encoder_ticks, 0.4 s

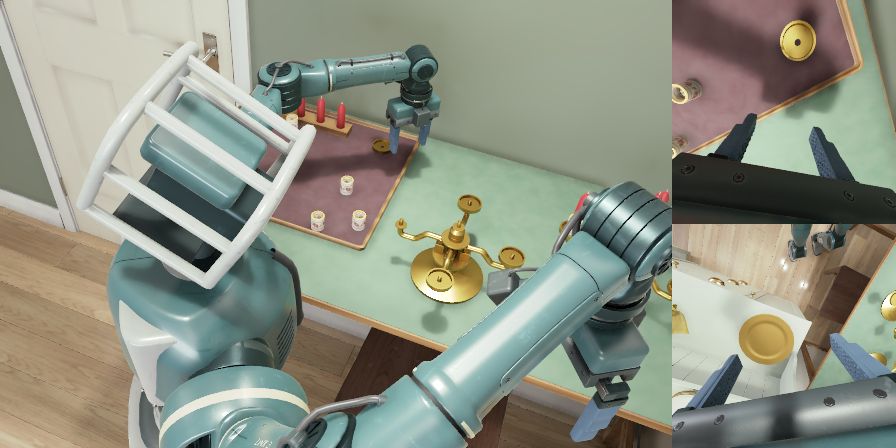R joints -13 144 42 74 -39 115 -156, 372 -304 473, 0 0 -100, 0 100 0, 110. L joints 91 64 -89 61 90 -92 -78, 504 529 95, 0 -1 -100, 97 24 -1, 66. Torso joints 467. Base. Camera 58 -603 1040, 17 68 -71, 98 -20 4
1898,3690,2529,2888,1601,3357,268,110,3083,2772,1037,2742,3072,999,1156,66,467,0,0,2048

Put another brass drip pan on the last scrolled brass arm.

1898,3690,2528,2888,1600,3358,268,110,3044,2781,1053,2577,3060,1030,981,66,467,0,0,2048
